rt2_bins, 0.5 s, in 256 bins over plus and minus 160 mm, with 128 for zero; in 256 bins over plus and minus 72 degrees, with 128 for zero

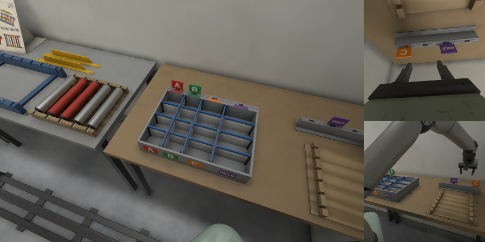R 750 142 153, 44 36 -82, -63 78 1, 65. Base. Camera -28 213 635, 32 50 -80, 84 -54 0

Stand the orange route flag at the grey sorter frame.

0 160 87 106 128 128 128 104 128 128 128
